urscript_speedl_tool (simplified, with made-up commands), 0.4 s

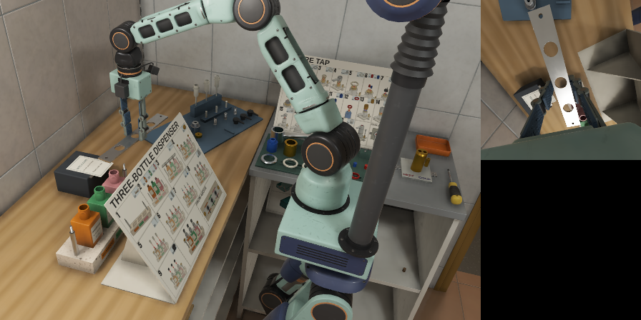R -262 681 1098, 0 100 0, 91 0 -43, 39. Base. Camera 1722, 4 57 82, 100 -7 0

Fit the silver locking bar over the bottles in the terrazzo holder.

speedl(in_tool([-0.258, -0.031, -0.046, 0.01, 0.01, -0.21]), a=5)
rq_move(201)
set_base([0.000, 0.000, 0.000])
